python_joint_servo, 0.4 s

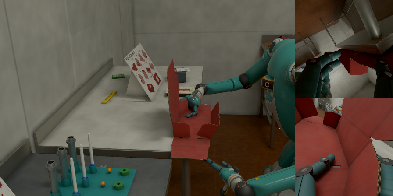R joints 43 42 -27 93 107 -37 -1, 556 -54 825, 37 90 -24, 87 -25 42, 47, tips 0 -29 145, 12 38 147, -12 32 146. L joints 7 50 -1 81 -39 73 -53, 379 314 747, 35 -93 -11, 81 24 54, 80, tips 0 83 142, 12 -15 147, -12 -15 147. Torso joints 421. Base. Camera 435 1627 1548, 17 -92 -35, -99 -16 -5
right.servo_j([0.755, 0.726, -0.474, 1.618, 1.868, -0.648, -0.014])
right.gripper.move(0.047)
right.move_thumb(0.000, -0.029, 0.145)
right.move_index(0.012, 0.038, 0.147)
right.move_middle(-0.012, 0.032, 0.146)
left.servo_j([0.121, 0.868, -0.018, 1.411, -0.680, 1.274, -0.931])
left.gripper.move(0.080)
left.move_thumb(0.000, 0.083, 0.142)
left.move_index(0.012, -0.015, 0.147)
left.move_middle(-0.012, -0.015, 0.147)
torso.move(0.421)
base.move(0.000, 0.000, 0.000)

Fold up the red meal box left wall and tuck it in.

right.servo_j([0.739, 0.708, -0.465, 1.584, 1.869, -0.659, -0.089])
right.gripper.move(0.051)
right.move_thumb(0.000, -0.035, 0.146)
right.move_index(0.012, 0.034, 0.147)
right.move_middle(-0.012, 0.031, 0.146)
left.servo_j([0.078, 1.035, 0.020, 1.659, -0.698, 1.182, -0.765])
left.gripper.move(0.085)
left.move_thumb(0.000, 0.088, 0.139)
left.move_index(0.012, -0.014, 0.147)
left.move_middle(-0.012, -0.014, 0.147)
